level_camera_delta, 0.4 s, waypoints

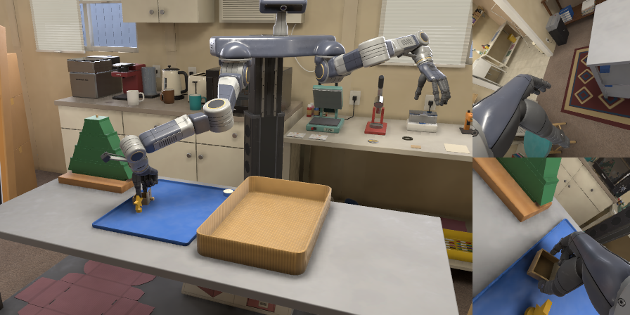R -333 597 1368, 0 100 1, 5 -1 100, 36, tips 15 11 125, 15 82 126, 6 43 74, -10 41 65, -21 39 59. L 735 293 1588, 0 100 0, -32 0 95, 96, tips 15 12 123, 21 -106 124, 4 -106 125, -13 -107 122, -28 -104 102. Base. Camera 629, 0 32 95, 100 0 0

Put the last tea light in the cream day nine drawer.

R542465508500486500492t500508499i501491500m500500499r500500500l500500500 L500500500 B500500500
